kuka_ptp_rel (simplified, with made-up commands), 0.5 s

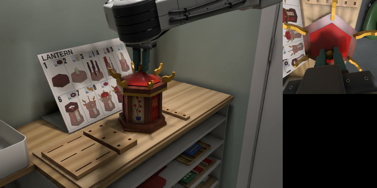R joints -63 77 91 108 -77 -93 30, 743 52 228, 0 0 -100, -97 -25 0, 21. Torso joints 523. Base. Camera 91 784 527, 62 -69 -38, -75 -66 -1

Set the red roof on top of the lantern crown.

GRIP(59.6)
